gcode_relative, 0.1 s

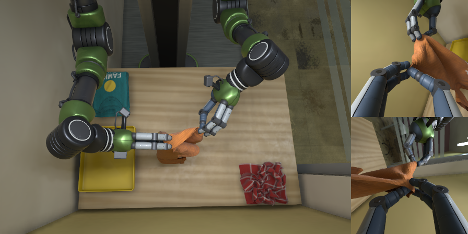R 595 5 495, 3 97 -24, 9 24 97, 0, tips 0 -5 141, 12 8 145, -12 9 145. L 563 108 497, 81 -53 -25, -49 -36 -79, 0, tips 0 4 141, 12 -7 145, -12 -5 144. Base. Camera 662 23 1093, -22 2 -97, 2 100 1

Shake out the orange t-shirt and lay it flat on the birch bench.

T2 G91 G1 X1.2 Y-0.3 Z2.3 A2.3 B-1.7 C-0.3 S0.0
